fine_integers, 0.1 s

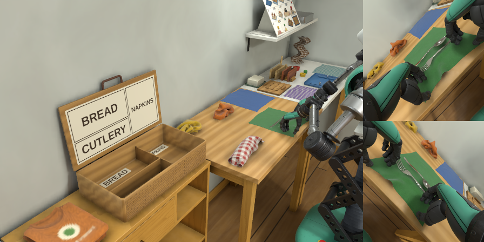R 373 -129 819, 2 1 -100, 97 25 2, 30, tips 15 25 125, 21 69 125, 4 69 125, -13 72 121, -18 32 65. L 372 48 819, 0 0 -100, -97 25 0, 31, tips 15 -24 124, 21 -70 125, 4 -70 125, -13 -71 122, -28 -73 109. Base. Camera -127 1665 1712, 53 -71 -46, -80 -60 0
37280,-12899,81925,19216,24794,335,2962,1511,2462,12454,2116,6939,12523,414,6911,12502,-1290,7236,12128,-1755,3219,6530,37246,4830,81944,-19174,24843,-54,3145,1493,-2350,12417,2089,-6989,12543,413,-7003,12544,-1264,-7096,12160,-2783,-7267,10947,0,0,0

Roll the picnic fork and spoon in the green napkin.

37338,-12854,81411,19208,24788,356,2998,1521,2451,12454,2097,6997,12519,418,6855,12551,-1292,7229,12125,-1854,3314,6388,37228,4816,81405,-19178,24845,-72,3151,1513,-2369,12415,2091,-6983,12545,411,-6997,12547,-1266,-7053,12162,-2703,-7283,10946,0,2,1
